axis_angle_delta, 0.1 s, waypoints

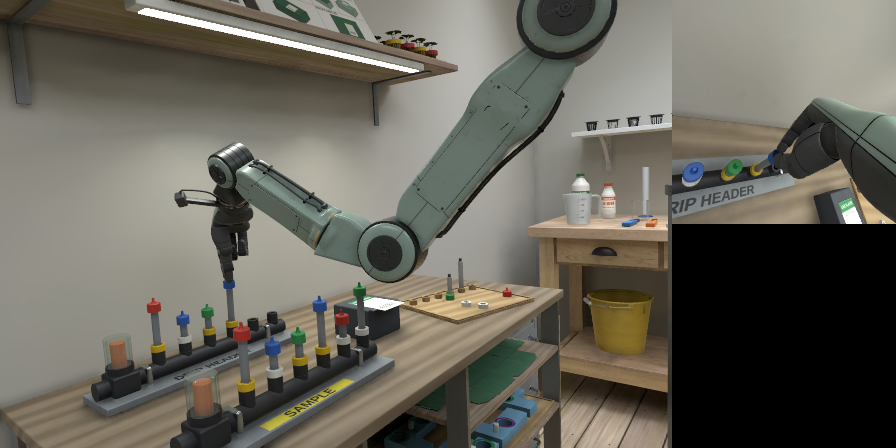R 741 -88 188, 2 -3 -100, 62 -78 4, 0, tips 20 45 148, 22 67 150, 8 52 89, -13 48 78. Base. Camera 102 762 378, 40 -91 -10, -92 -40 -6

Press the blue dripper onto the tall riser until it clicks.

position: -0.2 0.1 -2.7; rotation: 0.99 -0.07 -0.10 0.4; thumb: 0.0 -0.3 0.1; index: 0.0 0.2 0.1; middle: 0.0 0.0 0.2; ring: 0.0 0.0 0.1
base: 0.0 0.0 0.0
